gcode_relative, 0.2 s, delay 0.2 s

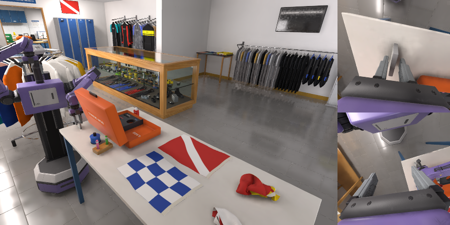R 291 -34 442, 0 0 -100, 0 100 0, 94. L 477 167 46, 17 2 -99, -12 99 0, 31. Base. Camera 2011 -106 776, -72 56 -41, 61 79 2

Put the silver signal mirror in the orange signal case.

T2 G91 G1 X0.0 Y0.0 Z0.0 A0.0 B0.0 C0.0 S0.0
